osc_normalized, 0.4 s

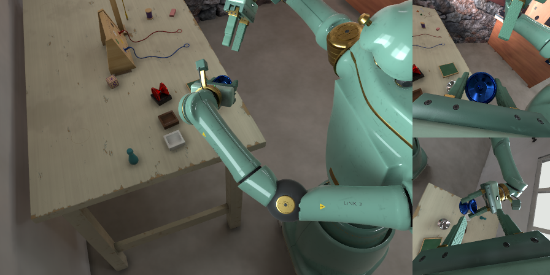R 408 -280 354, 42 58 -70, 44 54 72, 68. L 437 -250 245, -46 -77 -44, -88 47 9, 55. Camera 575 435 926, -6 -59 -80, -98 18 -6

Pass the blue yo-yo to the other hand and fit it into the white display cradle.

[0.000, 0.000, 0.000, 0.000, 0.000, 0.000, -0.23, -0.006, 0.027, 0.392, -0.267, 0.196, -0.053, 0.28]
